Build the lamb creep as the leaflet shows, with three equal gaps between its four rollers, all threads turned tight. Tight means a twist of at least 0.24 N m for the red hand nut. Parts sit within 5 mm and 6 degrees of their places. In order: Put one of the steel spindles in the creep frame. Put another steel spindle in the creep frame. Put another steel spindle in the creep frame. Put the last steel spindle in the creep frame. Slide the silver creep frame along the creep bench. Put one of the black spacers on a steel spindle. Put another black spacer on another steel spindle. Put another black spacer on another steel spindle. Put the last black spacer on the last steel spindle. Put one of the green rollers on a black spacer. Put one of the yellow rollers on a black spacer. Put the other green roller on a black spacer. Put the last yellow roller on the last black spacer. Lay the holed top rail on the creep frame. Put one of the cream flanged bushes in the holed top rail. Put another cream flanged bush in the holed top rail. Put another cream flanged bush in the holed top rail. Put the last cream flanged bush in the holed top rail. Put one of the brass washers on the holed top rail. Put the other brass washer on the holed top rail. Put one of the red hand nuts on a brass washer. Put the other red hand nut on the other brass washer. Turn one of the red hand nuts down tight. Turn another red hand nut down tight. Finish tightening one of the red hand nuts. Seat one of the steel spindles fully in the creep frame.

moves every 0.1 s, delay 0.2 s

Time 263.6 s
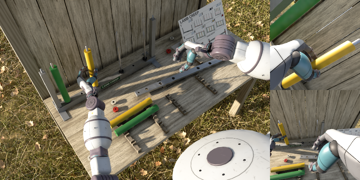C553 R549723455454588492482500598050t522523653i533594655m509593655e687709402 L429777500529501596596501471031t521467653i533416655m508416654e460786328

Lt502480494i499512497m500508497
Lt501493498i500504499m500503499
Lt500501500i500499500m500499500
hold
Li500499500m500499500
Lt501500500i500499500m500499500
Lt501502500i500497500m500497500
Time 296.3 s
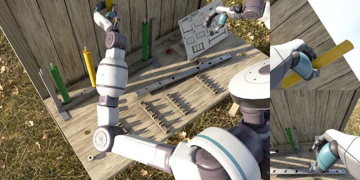C553 R597723519454588492481500598050t522523653i533594655m509593655e735709467 L466691528530500595595500470031t522464653i533413655m509413654e467756373

L505502499e501503499
L505502499e501503499
L505501498e501502499
L504502498e501503499
L504502498e501503499
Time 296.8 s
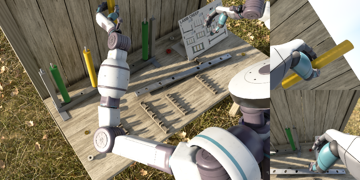C553 R597723519454588492481500598050t522523653i533594655m509593655e735709467 L469692527530500595595500470031t522464653i533413655m509413654e467757372

L505502498e501503499
L505502498t503476492e501503499
L504502498e501503499
L504502499e501503499
L504501499e501502500
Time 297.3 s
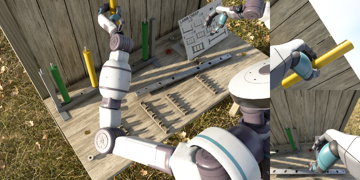C553 R597723519454588492481500598050t522523653i533594655m509593655e735709467 L471693527530500595595500470031t522464653i533413655m509413654e468759372

L502502500e501501500
L500502502e501501501
L500502503e501501501
L500504503e501502501
L500503502e501502501
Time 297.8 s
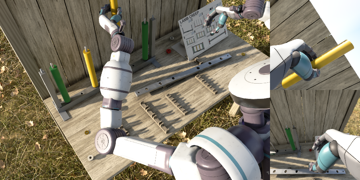C553 R597723519454588492481500598050t522523653i533594655m509593655e735709467 L472695527530500595595500470031t522464653i533413655m509413654e468760372

L499504501e501502500
L498505501500500499500e501503499
L498506500t501476493e501503498
L498508500500500498500e501504498
L499501501500500500500
